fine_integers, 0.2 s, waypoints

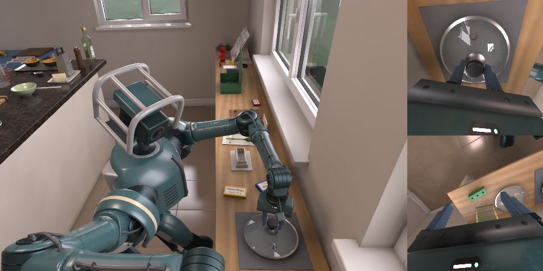R 339 -466 277, 0 0 -100, 0 100 0, 110. L 467 -10 80, 0 0 -100, -100 10 0, 42. Base. Camera 402 -674 859, -20 82 -54, 98 22 -4
33900,-46612,27712,-11,31412,5,11000,46748,-995,7982,21076,-23290,-32,4199,0,0,0

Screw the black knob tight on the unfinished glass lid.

33905,-46629,27709,-14,31410,2,11000,46741,-1016,7980,15877,-27069,-158,2999,-3,-5,0
